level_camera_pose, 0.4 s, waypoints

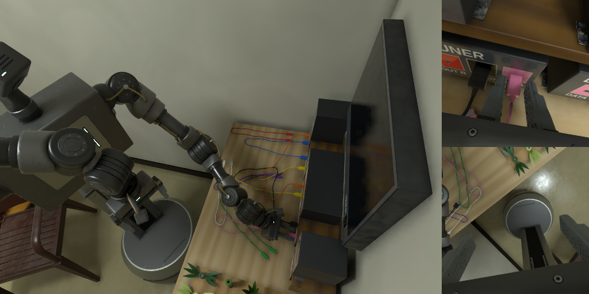R -279 617 259, 0 100 0, -66 0 -75, 110. L 135 1027 304, 73 64 -23, -30 0 -96, 25. Base. Camera 1084, -11 80 59, 99 13 0
R430654315500600500434500425110 L534757326573564477470500404025 B500500500

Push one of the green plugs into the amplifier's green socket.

L521750328569565467457500410025
